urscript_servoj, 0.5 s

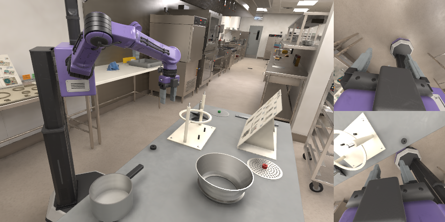R joints 165 52 8 108 100 83 -114, 456 -380 247, 0 1 -100, -94 -35 -1, 56. L joints 112 69 94 100 44 146 155, 465 359 358, 0 0 -100, 0 -100 0, 94. Torso joints 790. Base. Camera 101 -1220 567, 36 85 -38, 93 -36 6
servoj([2.8754, 0.9078, 0.1404, 1.8932, 1.7397, 1.4517, -1.9947]) # right
rq_move(103) # right
servoj([1.9501, 1.2018, 1.6338, 1.7412, 0.7609, 2.5548, 2.7014]) # left
rq_move(0) # left
set_torso([0.790])
set_base([0.000, 0.000, 0.0000])

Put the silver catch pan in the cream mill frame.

servoj([2.9864, 1.4651, 0.2474, 1.9066, 1.0712, 1.9626, -2.0351]) # right
servoj([1.9490, 1.2046, 1.6351, 1.7425, 0.7592, 2.5553, 2.6992]) # left
set_base([0.000, 0.000, 0.0003])
